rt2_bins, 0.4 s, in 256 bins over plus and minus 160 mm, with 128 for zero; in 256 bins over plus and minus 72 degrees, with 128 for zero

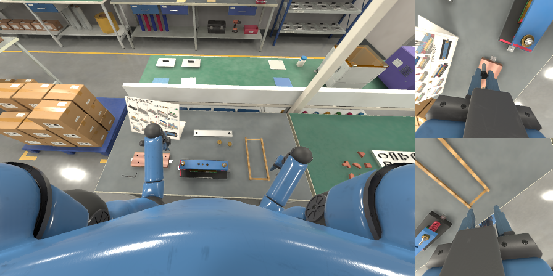R 318 -382 180, 0 0 -100, -57 -82 0, 45. L 462 245 186, 14 1 -99, -99 -9 -14, 15. Base. Head 0 60. Camera 97 0 928, 50 0 -87, 0 -100 0

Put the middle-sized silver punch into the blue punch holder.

0 128 128 128 128 128 128 134 101 51 137 126 129 123 254 128 128 128 128 128
